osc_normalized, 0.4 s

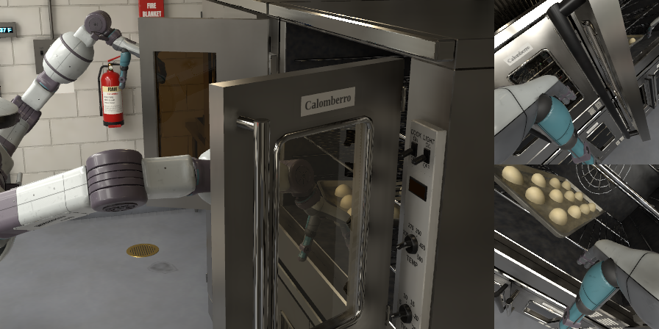R 925 -353 -28, -1 -1 -100, 100 0 -1, 119, tips 21 -14 152, 30 130 154, 5 132 154. L 574 557 273, 13 -5 -99, -96 26 -14, 119, tips 21 14 152, 30 -130 154, 6 -130 154. Camera 293 -1818 705, 26 92 -30, 96 -27 0

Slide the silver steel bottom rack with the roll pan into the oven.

[0.053, -0.005, 0.000, 0.000, 0.000, -0.001, -1.00, 0.000, 0.000, 0.000, 0.000, 0.000, 0.000, 0.008, -0.010, 0.006, 0.158, -0.096, -0.011, -0.009, -0.028, -0.009, -1.00, 0.000, 0.000, 0.000, 0.000, 0.000, 0.000, 0.000, 0.000, 0.000]
